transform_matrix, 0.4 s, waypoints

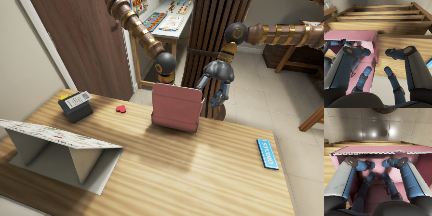R 653 -155 818, -1 11 -99, 69 72 8, 36, tips 0 -25 174, 30 0 177, 0 30 178, -25 0 174. L 617 3 922, 41 -17 -89, -59 70 -40, 67, tips 0 43 179, 43 0 179, 0 -44 179, -43 0 179. Base. Camera 1153 -66 1396, -66 -18 -73, -26 96 0
right matrix: -0.725 0.688 -0.008 0.653 0.683 0.722 0.111 -0.155 0.082 0.075 -0.994 0.818; gripper: 0.036; thumb: 0.000 -0.025 0.174; index: 0.030 0.000 0.177; middle: 0.000 0.030 0.178; ring: -0.025 0.000 0.174
left matrix: -0.692 -0.591 0.415 0.617 -0.697 0.698 -0.167 0.003 -0.191 -0.405 -0.894 0.922; gripper: 0.067; thumb: 0.000 0.043 0.179; index: 0.043 0.000 0.179; middle: 0.000 -0.044 0.179; ring: -0.043 0.000 0.179
base: 0.000 0.000 0.000

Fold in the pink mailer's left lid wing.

right matrix: -0.710 0.704 -0.003 0.657 0.704 0.710 0.013 -0.147 0.012 0.007 -1.000 0.825; gripper: 0.043; thumb: 0.000 -0.032 0.178; index: 0.031 0.000 0.178; middle: 0.000 0.031 0.178; ring: -0.032 0.000 0.178
left matrix: -0.713 -0.656 0.247 0.609 -0.699 0.693 -0.179 0.041 -0.054 -0.301 -0.952 0.942; index: 0.044 0.000 0.180; ring: -0.044 0.000 0.179
base: 0.000 0.000 0.001
